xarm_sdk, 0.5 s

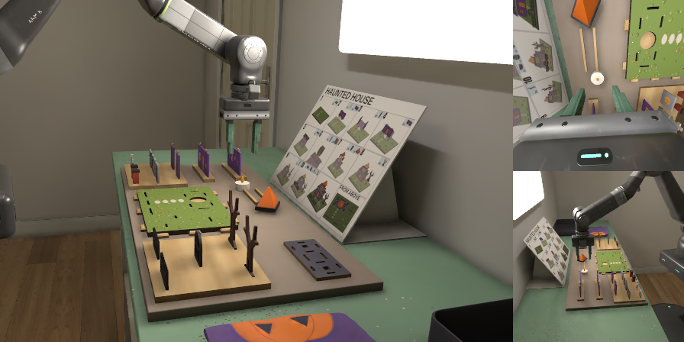R 668 -76 120, 0 0 -100, -99 15 1, 50. Base. Camera 165 -1072 366, 46 85 -26, 88 -47 4
arm.set_servo_cartesian([667.9, -76.2, 120.0, 179.7, 0.2, -98.8])
arm.set_gripper_position(389)
base.move(0.0, 0.0, 0.0)

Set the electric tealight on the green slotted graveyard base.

arm.set_servo_cartesian([670.9, -76.8, 81.3, 180.0, 0.0, -99.9])
